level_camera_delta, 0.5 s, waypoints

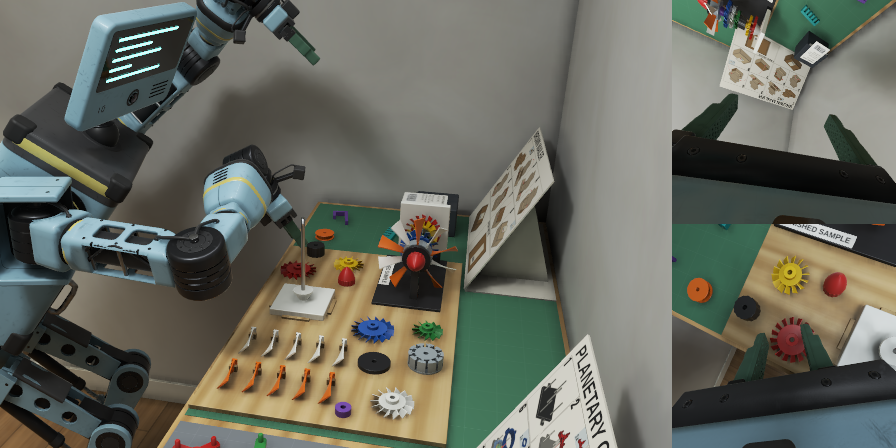R -76 610 1353, 48 85 23, 41 1 -91, 42. L -50 236 1483, 70 71 8, -11 0 99, 110. Base. Camera 1503, 1 39 92, 100 -2 0

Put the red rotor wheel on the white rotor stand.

R501511500 L500500500 B500500500
